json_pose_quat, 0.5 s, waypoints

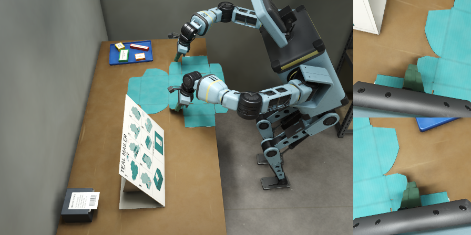R 670 -204 52, 37 -1 -93, -1 -100 1, 0. L 673 200 51, 37 -1 -93, -1 -100 1, 0. Base. Camera 658 1433 1323, 1 -68 -74, -100 2 -4
{"right": {"position": [0.670, -0.204, 0.052], "rotation": [0.004, 0.982, -0.007, 0.190], "gripper": 0.000}, "left": {"position": [0.673, 0.200, 0.051], "rotation": [0.006, 0.982, -0.002, 0.189], "gripper": 0.000}, "base": [0.000, 0.000, 0.000]}

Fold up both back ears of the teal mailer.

{"right": {"position": [0.669, -0.220, 0.041], "rotation": [0.001, 0.982, -0.005, 0.190]}, "left": {"position": [0.674, 0.215, 0.041], "rotation": [0.009, 0.982, -0.003, 0.189]}}
